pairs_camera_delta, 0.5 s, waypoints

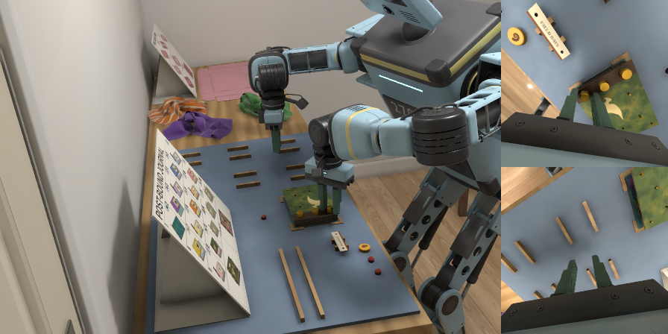R 77 -62 1599, 9 89 44, -10 45 -89, 29. L 199 99 1369, 9 89 44, -78 -21 58, 26. Base. Camera 763, -9 -89 -44

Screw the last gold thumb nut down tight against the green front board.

R: position x=+0 y=+0 z=+0 | L: position x=+0 y=+0 z=+0 rotation rx=+3.1 ry=+33.9 rz=+16.9 grip=-17 | base forward=+0 left=+0 turn_left=+0.0
